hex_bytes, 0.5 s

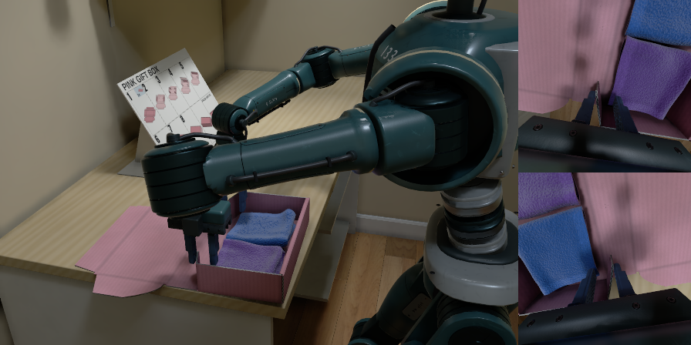R -71 591 1042, -1 100 -1, -97 0 23, 32. L -121 590 836, 1 100 0, 96 -1 -26, 32. Base. Camera 1441, -1 44 90, 100 2 0

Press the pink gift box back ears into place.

8018017FA800800800B578007FE7F3800800800B4E800800800
